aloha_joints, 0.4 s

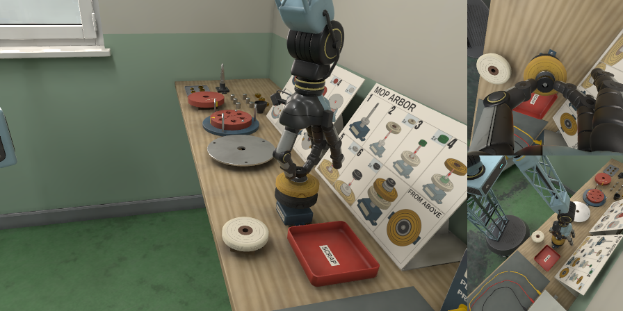R joints 29 47 18 103 -24 34 6, 698 -181 988, 0 0 -100, 100 -4 0, 29, tips 0 -27 176, 30 95 176, 0 25 178, -30 96 176. Torso joints 679. Base. Camera 137 -635 1372, 56 69 -45, 78 -62 2
[0.506, 0.825, 0.309, 1.798, -0.420, 0.586, 0.108, 0.19, 0.000, -0.027, 0.176, 0.030, 0.095, 0.176, 0.000, 0.025, 0.178, -0.030, 0.096, 0.176, 0.679, 0.000, 0.000, 0.000]

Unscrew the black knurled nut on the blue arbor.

[0.646, 0.867, 0.499, 1.801, -0.652, 0.644, -0.575, 0.09, 0.000, -0.018, 0.173, 0.030, 0.095, 0.176, 0.000, 0.010, 0.173, -0.030, 0.096, 0.176, 0.679, 0.000, 0.000, 0.000]
